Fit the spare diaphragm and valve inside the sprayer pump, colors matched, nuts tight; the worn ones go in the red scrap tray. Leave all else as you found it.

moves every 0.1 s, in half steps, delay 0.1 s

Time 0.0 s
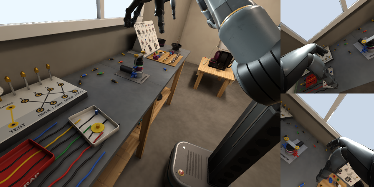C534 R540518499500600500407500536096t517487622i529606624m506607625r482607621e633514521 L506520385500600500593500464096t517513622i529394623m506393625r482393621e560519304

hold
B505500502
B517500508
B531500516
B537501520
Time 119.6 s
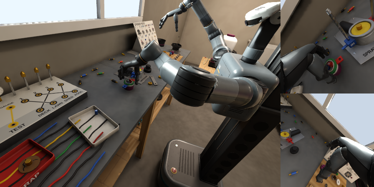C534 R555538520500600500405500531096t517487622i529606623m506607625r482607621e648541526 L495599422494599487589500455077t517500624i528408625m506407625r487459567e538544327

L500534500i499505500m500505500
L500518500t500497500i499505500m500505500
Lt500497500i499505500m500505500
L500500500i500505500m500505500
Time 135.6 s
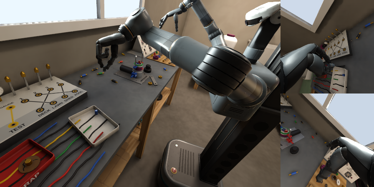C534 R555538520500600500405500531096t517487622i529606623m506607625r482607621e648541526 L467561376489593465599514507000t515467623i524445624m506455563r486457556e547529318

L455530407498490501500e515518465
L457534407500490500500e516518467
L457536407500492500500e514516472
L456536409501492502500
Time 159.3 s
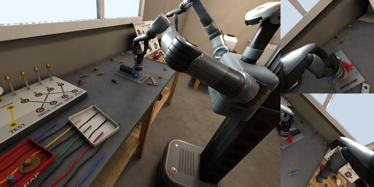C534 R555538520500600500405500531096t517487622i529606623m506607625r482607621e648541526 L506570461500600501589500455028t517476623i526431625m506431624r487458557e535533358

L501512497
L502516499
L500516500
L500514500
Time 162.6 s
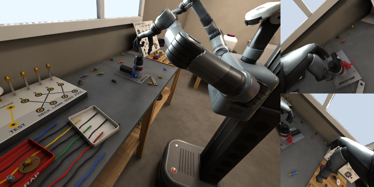C534 R555538520500600500405500531096t517487622i529606623m506607625r482607621e648541526 L515563459499600500594501467061t517492624i527415625m506415624r487459564e538527359

L569518480501464502500e509484514
L557542482500464500500r500500501e505494521
L546556486498464501500
L535564490498464501500
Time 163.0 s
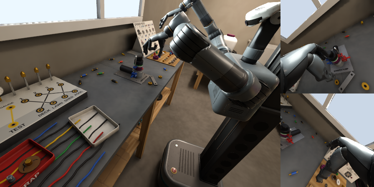C534 R555537520500600500405500531096t517487622i529606623m506607625r482607621e648541526 L528568455498600500600502493062t517493624i527415625m506415624r487460566e539525363

L529570492498464501500e507500538
L521580495499464503500e512494540
L516582497499466503500e512494542
L509580497500470500500e512496540
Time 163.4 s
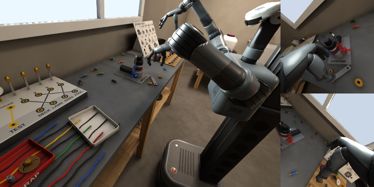C534 R555538520500600500405500531096t517487622i529606623m506607625r482607621e648541526 L534584453496600499598504520062t517493624i527415625m506415624r487460566e541525371

L503572497500478500500e505508534
L501554497500486500500
L502536499
L502518499
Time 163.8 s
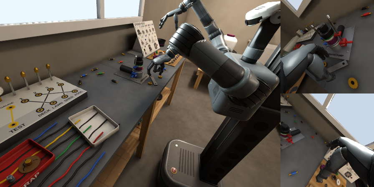C534 R555538520500600500405500531096t517487622i529606623m506607625r482607621e649540526 L535598453496600498594504535062t517493624i527415625m506415624r487460566e542527377

hold
hold
hold
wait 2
L500500500t499502501i500497501m500505499
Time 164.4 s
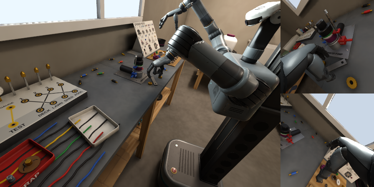C534 R555538520500600500405500531096t517487622i529606623m506607625r482607621e649540526 L535599453496600498594504535062t517493624i527415625m506415624r487460566e541528377

Lt500508500i501490501m500521490
Lt500515499i502484500m500534473
Lt500517498i501484498m500534458
Lt500513498m500521466
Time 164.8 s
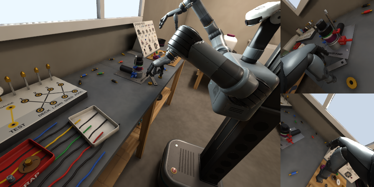C534 R555538520500600500405500531096t517487622i529606623m506607625r482607621e649540526 L535599453496600498594504535066t517506623i529399625m506449598r487460566e541528377

Lm500508481
Lm500502493
Lm500500495
Lm500500496
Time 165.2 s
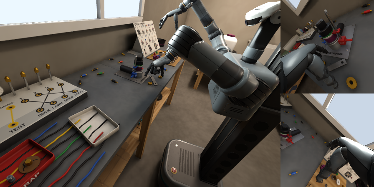C534 R555538520500600500405500531096t517487622i529606623m506607625r482607621e649540526 L535599453496600498594504535071t517512622i529395624m506456578r487460566e541528377

hold
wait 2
L499506498t500497501i499509501
L499512496501498497500t500491502i499514502
L498514494503498497500t500489501i499515498
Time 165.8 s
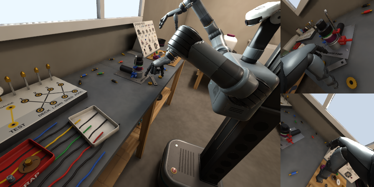C534 R555538520500600500405500531096t517487622i529606623m506607625r482607621e649540526 L535600453497600498594504535067t517511622i528400625m506456575r487460566e541528377

L498514494503498497500t500490501i499513493
L500514494t500490497i499512487
L501512496501500497500t500489492i499511487
L499508498t500488486i499510491
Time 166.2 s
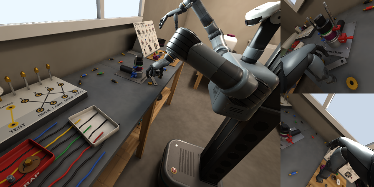C534 R555538520500600500405500531096t517487622i529606623m506607625r482607621e649540526 L535603451499600500593501536043t517497623i527419615m506456575r487460566e540530375

Lt500489486i499508496
Lt500490491i500502499
Lt500497500i500502500
Lt500498500i499506499m500500498r500500499
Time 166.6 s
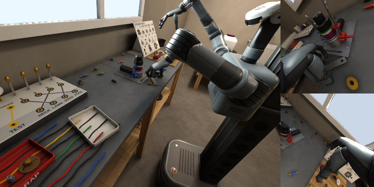C534 R555538520500600500405500531096t517487622i529606623m506607625r482607621e649540526 L534604451499600500593501536025t517483608i526427609m506456575r487460566e540530375

Lt500496499i500502500m500500499r500500501
Lt500497497i500501499r500501500
Lt501492497i500504498m500500498r500500498
Lt500499500i500499500m500500501r500499500
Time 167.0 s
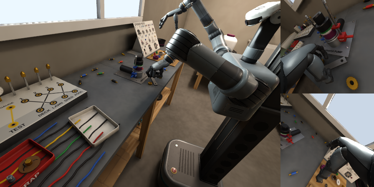C534 R555538520500600500405500531096t517487622i529606623m506607625r482607621e649540526 L534604451499600500593501536020t517480607i526430608m506456574r487460567e540530375

Lt500498500i500502500m500499500r500499500
Lt499501501i500497502m500500502r500500501
Li500498501
Lt500501500
L500502500
L500514500
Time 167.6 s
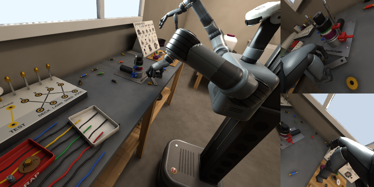C534 R555538520500600500405500531096t517487622i529606623m506607625r482607621e649540526 L534604451499600500593501536019t517478607i526430609m506456575r487460566e540530375

L502528499
L502530499
L499526498
L499514498
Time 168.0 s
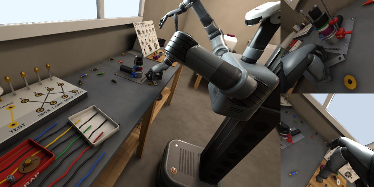C534 R555538520500600500405500531096t517487622i529606623m506607625r482607621e649540526 L534610451499600500593501536019t517478607i526429609m506456575r487460566e539533376

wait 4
L500500500
hold
L500502500
hold
hold
L500500500t500498500i500503500
Lt500495500i500505500
hold
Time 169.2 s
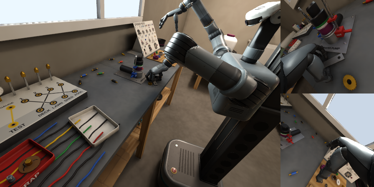C534 R555538520500600500405500531096t517487622i529606623m506607625r482607621e649540526 L534611451499600500593501536017t517477607i526431609m506456575r487460566e539533376

Li500505500
Lt500498500i500505500
Li500505500
Lt500498500i500502500
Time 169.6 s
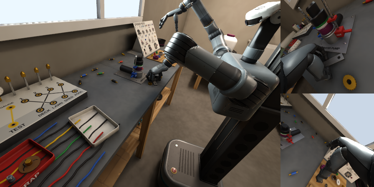C534 R555538520500600500405500531096t517487622i529606623m506607625r482607621e649540526 L535611451499600500593501536010t517473608i525437609m506456575r487460566e539533376

Lt500500499i500501499m500500499
Lt500498499i500503498m500500497r500500498
L500502500i500504498r500500497
Lt501496499i500505498m500500497
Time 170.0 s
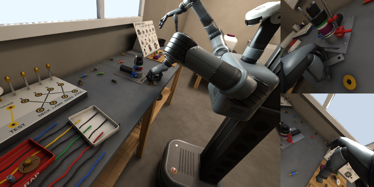C534 R555538520500600500405500531096t517487622i529606623m506607625r482607621e649540526 L535611451499600500593501536009t517473607i525438608m506456573r487459565e539533377

Lm500500497r500500497
Lt501496499m500500497r500500497
Lm500500497
Lm500500497r500500497
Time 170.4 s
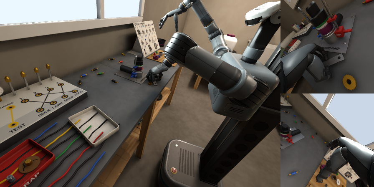C534 R555538520500600500405500531096t517487622i529606623m506607625r482607621e649540526 L535611451499600500593501536008t517472607i525438609m506456570r487459561e539533377

hold
Lm500500497r500499497
hold
Lm500500497r500499498
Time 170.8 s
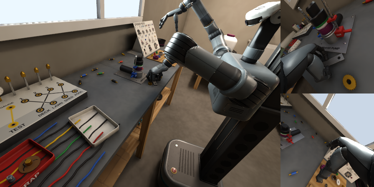C534 R555538520500600500405500531096t517487622i529606623m506607625r482607621e649540526 L535611451499600500593501536008t517472607i525438609m506456566r487459558e539533377

hold
hold
L500482500m500499499r500499499
L500462500500504500500
L496436499500512500500
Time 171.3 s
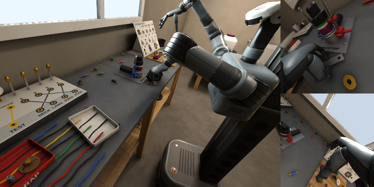C534 R555538520500600500405500531096t517487622i529606623m506607625r482607621e649540526 L535608451499600500594501535008t517472607i525438609m506456564r486458557e539532375

L494416500500518500500
L488404502500526500500
L483402506500532500500e510458456
L474406509500534500500
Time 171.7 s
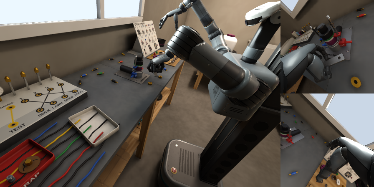C534 R555538520500600500405500531096t517487622i529606623m506607625r482607621e649540526 L533590452499600500598501520009t517472607i525438609m506455563r486457556e541524367

L465412510500534500500
L456420513500534500500
L444428515500534500500
L429442520500534500500
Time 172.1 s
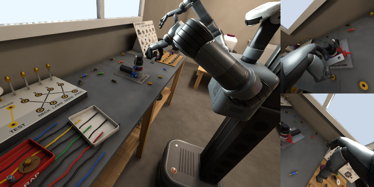C534 R555537520500600500405500531096t517487622i529606623m506607625r482607621e649540526 L525571454500600500600500494009t517472607i525438609m506455563r486457556e541521360

L419460524502532499500e496508493
L426484524502524499500e494510502
L441504518501516502500
L465518510501510502500
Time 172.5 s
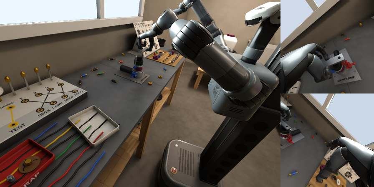C534 R555538520500600500405500531096t517487622i529606623m506607625r482607621e649540526 L508564459500600500596500473009t517472607i525438609m506455563r486457556e540523361

L487522505
L496514501
hold
L502500499
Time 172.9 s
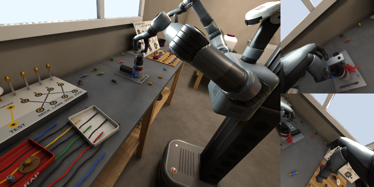C534 R555538520500600500405500531096t517487622i529606623m506607625r482607621e649540526 L505568460500600500596500470009t517472607i525438609m506455563r486457556e539525361

hold
hold
hold
L502502499500498500500
L504504499500494500500
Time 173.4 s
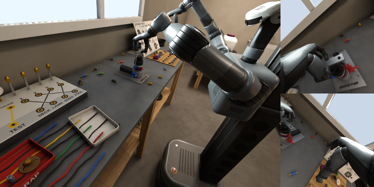C534 R555538520500600500405500531096t517487622i529606623m506607625r482607621e649540526 L505568460500600501596500471009t517472607i525438609m506455563r486457556e539525361

L504504499
L502504499
L502508499
L502510499
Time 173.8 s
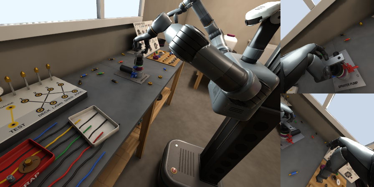C534 R555538520500600500405500531096t517487622i529606623m506607625r482607621e649540526 L506569460500600500596500473009t517472607i525438609m506455563r486457556e539525361

L500510500
L500510500
L500512500
L499512498
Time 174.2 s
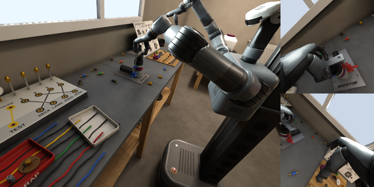C534 R555538520500600500405500531096t517487622i529606623m506607625r482607621e649540526 L506572460500600500596500473009t517472607i525438609m506455563r486457556e538526361

L499510498
L500508500
L502506499
hold
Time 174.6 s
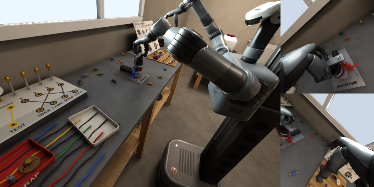C534 R555538520500600500405500531096t517487622i529606623m506607625r482607621e649540526 L506574460500600501596500473009t517472607i525438609m506455563r486457556e538527361

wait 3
Lt500498499i500502499
L500498500t499500500i500501500
Lt500501500i500499500
Lt500502500i500498500
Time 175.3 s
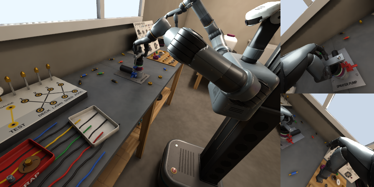C534 R555538520500600500405500531096t517487622i529606623m506607625r482607621e649540526 L506574460500600500596500473009t517472607i525438609m506455563r486457556e538527361

Lt500503500i500498500
L500496500t500503500i500497500
L500480500t500509501i501491500m500501504r500501504
L504464501502502499500t500513502i501486500m500500506r500501505
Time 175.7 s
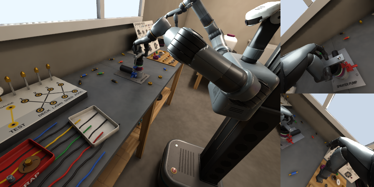C534 R555538520500600500405500531096t517487622i529606623m506607625r482607621e649540526 L506572460500600500596500473016t517477608i526433609m506456564r486458557e538526361

L522454503502506499500t500516509i501483508m500499507r500500506
L543454508500510500500i501487510m500500506r500501506e515472499
L572468513499516503500m500501505
L595488518501522502500t500502503m500501504r500501504
